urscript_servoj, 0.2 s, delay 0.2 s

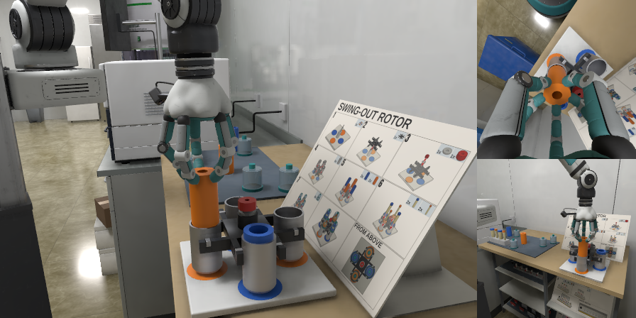R joints 77 36 101 0 42 -39, 188 -534 194, 0 -1 -100, 79 -61 1, 40, tips 0 -27 146, 27 -9 146, 17 23 146, -17 23 146, -26 -8 146. Torso joints 839. Base. Camera -87 -1059 376, 53 80 -27, 83 -56 -3
servoj([1.3363, 0.6361, 1.7592, 0.0016, 0.7315, -0.6844])
rq_move(190)
set_thumb([0.000, -0.027, 0.146])
set_index([0.027, -0.009, 0.146])
set_middle([0.017, 0.023, 0.146])
set_ring([-0.017, 0.023, 0.146])
set_little([-0.026, -0.008, 0.146])
set_torso([0.839])
set_base([0.000, 0.000, 0.0000])

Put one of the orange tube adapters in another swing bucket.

servoj([1.3365, 0.6959, 1.7537, 0.0019, 0.6772, -0.6849])
rq_move(214)
set_thumb([0.000, -0.013, 0.139])
set_index([0.006, 0.000, 0.135])
set_middle([0.006, 0.005, 0.136])
set_ring([-0.004, 0.001, 0.133])
set_little([-0.008, 0.001, 0.137])
